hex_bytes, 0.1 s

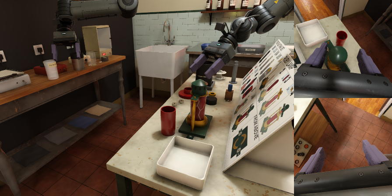R -387 165 887, 12 82 -56, -98 0 -21, 94. L 189 191 659, -72 62 -30, -39 -2 92, 76. Base. Camera 415, -2 40 91, 100 4 0

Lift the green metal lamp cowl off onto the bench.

80080080080080080000079F7EE8797FF81F816301800800800
